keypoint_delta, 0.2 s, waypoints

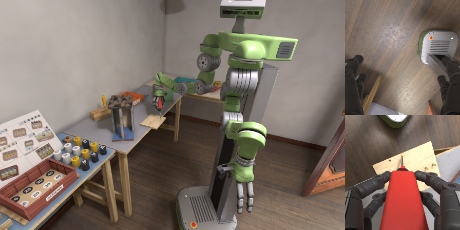R -86 674 1428, 0 97 -24, -64 -19 -74, 34, tips 19 -24 145, 18 27 145, -18 24 145, -18 -25 145. L 262 553 454, 0 100 0, -17 0 99, 126, tips 18 74 147, 18 -74 147, -18 -74 147, -18 74 147. Base. Camera 1620, 2 47 88, 100 -5 0

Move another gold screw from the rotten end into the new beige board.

R507477484480500511500509532t499537480i500447466m500448465r500552466 L501501498500499501500499501 B500500500
